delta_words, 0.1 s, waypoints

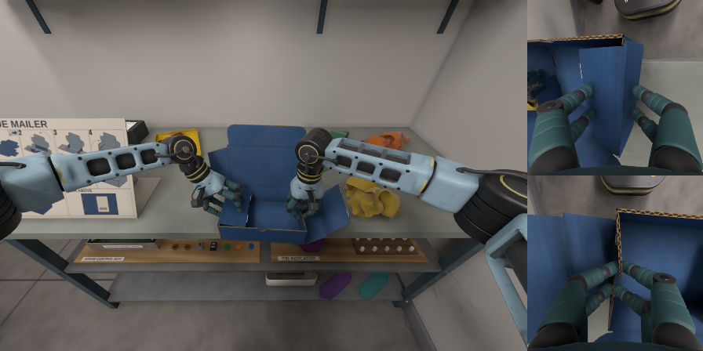R 113 458 373, 0 100 0, -100 0 -2, 0, tips 19 0 128, 19 13 130, -19 4 128, -19 -10 130. L -100 454 386, 46 89 -3, -89 46 6, 50, tips 19 30 131, 19 -36 131, -19 -36 130, -19 30 131. Base. Camera 1330, 0 65 76, 100 0 0

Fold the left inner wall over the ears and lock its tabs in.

R left 1 tipleft 1t500510494i500489496m500488493r500511495 L right 2 down 6 tipaway 1 tipleft 8 close 8t500497500i500507499m500507500r500494499 B500500500
